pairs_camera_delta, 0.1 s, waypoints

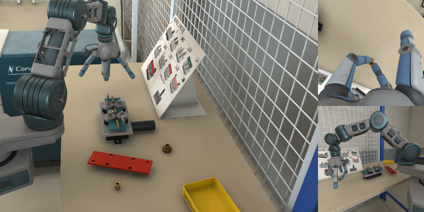R -219 -127 1472, -5 84 55, 1 -55 84, 10, tips 0 -14 157, 106 0 152, 0 15 157, -108 0 151. Base. Camera 773, 6 -84 -54

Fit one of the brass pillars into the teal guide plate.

position x=+12 y=+14 z=-75 rotation rx=-0.1 ry=+1.4 rz=+1.2 grip=-10 thumb thumb_x=+0 thumb_y=+7 thumb_z=-3 index index_x=-6 index_y=+0 index_z=+3 middle middle_x=+0 middle_y=-11 middle_z=-6 ring ring_x=+7 ring_y=+0 ring_z=+4 | base forward=+0 left=+0 turn_left=+0.0
